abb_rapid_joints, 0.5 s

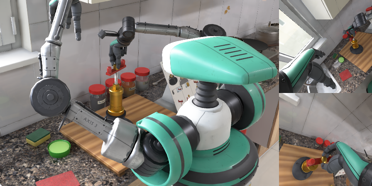R joints 122 35 -103 88 78 -86 75, 573 -156 372, 0 0 -100, 91 -41 0, 21, tips 12 28 125, 24 63 125, 7 66 125, -10 41 57, -22 41 52. L joints 125 38 -55 81 91 -115 30, 402 182 633, 0 -1 -100, -96 29 0, 96, tips 15 12 123, 21 -106 124, 4 -106 125, -13 -107 122, -28 -104 102. Torso joints 341. Base. Camera -457 780 972, 61 -64 -47, -71 -70 4
T_ROB_R: MoveAbsJ [121.7,35.0,-102.9,88.0,78.0,-85.7,75.4], vmax, fine, tool0;
T_ROB_R: g_MoveTo 21.4;
T_ROB_R: Set_thumb [11.9,28.0,124.5];
T_ROB_R: Set_index [24.2,62.9,125.0];
T_ROB_R: Set_middle [6.5,65.8,125.0];
T_ROB_R: Set_ring [-10.0,41.2,56.8];
T_ROB_R: Set_little [-22.0,40.6,51.5];
T_ROB_L: MoveAbsJ [125.3,38.5,-55.1,81.0,90.7,-115.1,30.3], vmax, fine, tool0;
T_ROB_L: g_MoveTo 96.0;
T_ROB_L: Set_thumb [15.1,12.0,123.1];
T_ROB_L: Set_index [21.1,-105.7,124.2];
T_ROB_L: Set_middle [4.0,-106.2,125.3];
T_ROB_L: Set_ring [-12.5,-106.9,121.5];
T_ROB_L: Set_little [-28.1,-104.4,102.2];
Set_torso [341.3];
Set_base [0.0,0.0,0.0];

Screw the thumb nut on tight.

T_ROB_R: MoveAbsJ [121.7,34.9,-102.9,87.9,78.1,-85.7,75.5], vmax, fine, tool0;
T_ROB_R: g_MoveTo 27.9;
T_ROB_R: Set_thumb [12.9,25.5,124.5];
T_ROB_R: Set_index [24.2,67.4,125.0];
T_ROB_R: Set_middle [6.5,68.8,125.0];
T_ROB_R: Set_ring [-10.0,40.1,59.1];
T_ROB_R: Set_little [-21.0,40.5,54.0];
Set_base [0.1,0.0,0.0];
